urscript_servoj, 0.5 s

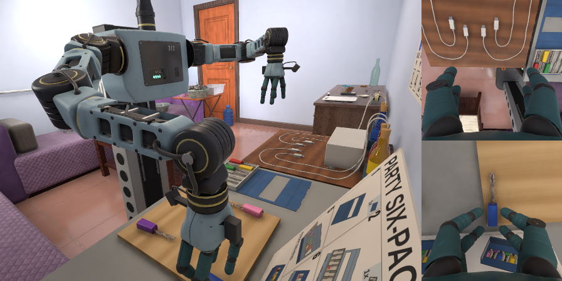R joints 64 43 -69 55 73 -82 -76, 573 -380 813, 0 0 -100, 7 100 0, 28, tips 19 -22 131, 19 22 131, -19 22 131, -19 -22 131. L joints 86 68 -79 115 -88 97 -43, 426 277 986, 0 0 -100, 0 -100 0, 112, tips 19 66 131, 19 -66 131, -19 -66 131, -19 66 131. Torso joints 682. Base. Camera 743 -597 1140, -55 76 -34, 82 57 -5
servoj([1.1239, 0.7519, -1.1992, 0.9609, 1.2747, -1.4319, -1.3319]) # right
rq_move(192) # right
set_thumb([0.019, -0.022, 0.131]) # right
set_index([0.019, 0.022, 0.131]) # right
set_middle([-0.019, 0.022, 0.131]) # right
set_ring([-0.019, -0.022, 0.131]) # right
servoj([1.5026, 1.1853, -1.3751, 2.0142, -1.5383, 1.7016, -0.7423]) # left
rq_move(0) # left
set_thumb([0.019, 0.066, 0.131]) # left
set_index([0.019, -0.066, 0.131]) # left
set_middle([-0.019, -0.066, 0.131]) # left
set_ring([-0.019, 0.066, 0.131]) # left
set_torso([0.682])
set_base([0.000, 0.000, 0.0000])

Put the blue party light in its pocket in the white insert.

servoj([1.1050, 0.7292, -1.2019, 0.9276, 1.2679, -1.4032, -1.3407]) # right
rq_move(191) # right
set_ring([-0.019, -0.021, 0.130]) # right
set_base([0.000, 0.000, 0.0001])
